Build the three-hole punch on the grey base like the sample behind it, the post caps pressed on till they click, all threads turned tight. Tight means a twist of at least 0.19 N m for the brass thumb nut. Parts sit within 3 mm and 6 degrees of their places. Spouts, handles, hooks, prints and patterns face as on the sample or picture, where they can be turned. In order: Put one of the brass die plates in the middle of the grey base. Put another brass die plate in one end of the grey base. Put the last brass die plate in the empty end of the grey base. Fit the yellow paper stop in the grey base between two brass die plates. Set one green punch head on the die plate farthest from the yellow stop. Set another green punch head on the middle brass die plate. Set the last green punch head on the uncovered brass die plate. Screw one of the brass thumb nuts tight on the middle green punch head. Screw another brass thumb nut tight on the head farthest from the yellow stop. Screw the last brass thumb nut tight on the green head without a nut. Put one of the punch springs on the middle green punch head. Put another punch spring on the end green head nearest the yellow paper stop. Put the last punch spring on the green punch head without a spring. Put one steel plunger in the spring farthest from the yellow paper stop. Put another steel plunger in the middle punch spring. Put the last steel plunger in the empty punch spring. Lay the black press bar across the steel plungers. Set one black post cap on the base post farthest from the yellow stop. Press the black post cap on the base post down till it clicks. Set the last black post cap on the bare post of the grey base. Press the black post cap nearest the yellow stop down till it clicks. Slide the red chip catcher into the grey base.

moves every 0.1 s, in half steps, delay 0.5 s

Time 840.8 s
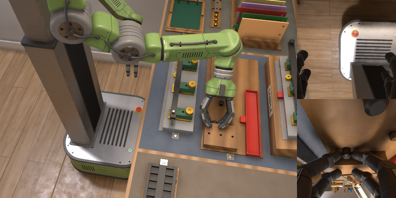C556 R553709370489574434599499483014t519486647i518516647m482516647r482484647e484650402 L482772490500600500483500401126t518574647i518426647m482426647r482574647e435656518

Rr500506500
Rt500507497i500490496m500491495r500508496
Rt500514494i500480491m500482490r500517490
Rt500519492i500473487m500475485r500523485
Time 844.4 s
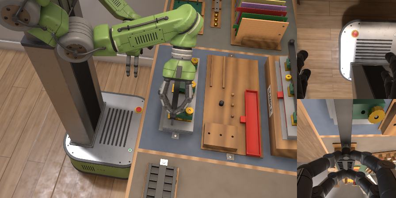C556 R518684367488574434599501483011t519486646i518513646m482505646r482494645e449644398 L482772490500600500483500401126t518574647i518426647m482426647r482574647e435655518

Rt500511495i500484493m500486492r500514493
Rt500503498i500495498m500495498r500505498
Rt500499500i500501500m500501500r500499500
Rt500498500i500502500m500501500r500498500
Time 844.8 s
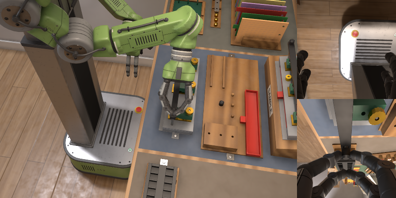C556 R518685367488574434599500483011t518486647i518513646m482505646r482494645e449644398 L482772490500600500483500401126t518574647i518426647m482426647r482574647e435655518

Rt500498500i500502500m500502500r500498500
Rt500498500i500502500m500502500r500498500
Rt500495500i500505500m500507500r500493500
Rt500496500i500504500m500510500r500490500
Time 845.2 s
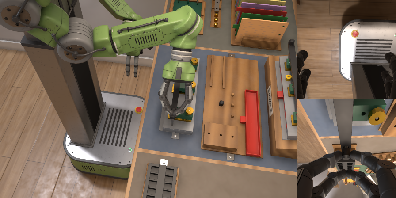C556 R518685367488574434599500483013t518485646i518514646m482507646r482493646e449644398 L482772490500600500483500401126t518574647i518426647m482426647r482574647e435655518

Rt500499500i500502500m500510501r500491501
hold
Rt500501500r500497501
Re498514498
Re502530500 Le498500500
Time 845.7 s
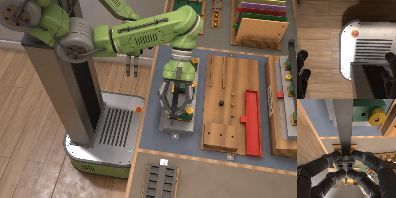C556 R518685367488574434599501483020t518481646i518518646m482510646r482489646e449644398 L482772490500600500483500401126t518574647i518426647m482426647r482574647e435655518

R500500500e504540500 Le498500500
Re504538500 Le500500502
Re504532500 Le502500502
R500500500504500500500e504530502 Le502500502
